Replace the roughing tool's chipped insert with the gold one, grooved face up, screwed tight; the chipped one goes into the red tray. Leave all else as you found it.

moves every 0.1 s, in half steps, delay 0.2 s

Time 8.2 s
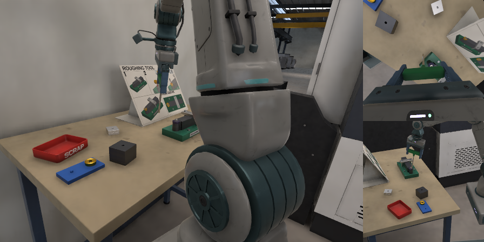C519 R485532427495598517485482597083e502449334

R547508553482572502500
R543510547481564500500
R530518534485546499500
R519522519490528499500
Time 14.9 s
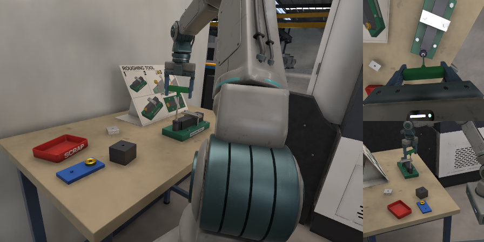C519 R499543444501600500598499479083e525464363

R483470481508532503500
R472476467510552508500
R465490462514566509500
R461494454513574511500
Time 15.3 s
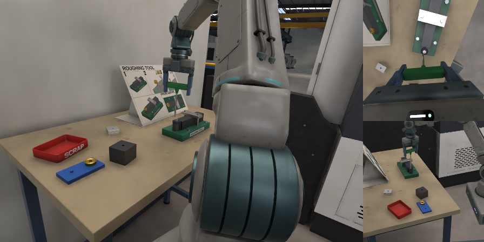C519 R496539442500600503593501464083e524461359

R458492451512578513500
R458494451507580515500
R459498449503580516500
R459498449500580517500
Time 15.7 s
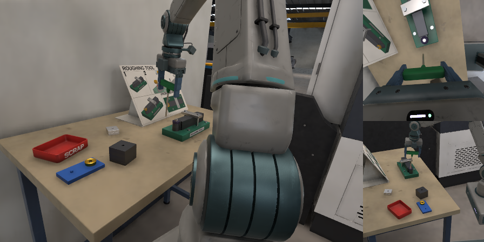C519 R489538434497599513566512426083e519453346

R457498447498578516500
R457500447494578517500
R459502447492580516500
R459502447490580516500
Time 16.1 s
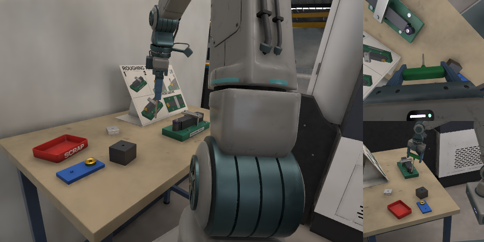C519 R479537422494598518506518402083e514448336

R460502446488580515500
R458502445487578512500
R460504446484580509500
R460506446483580507500
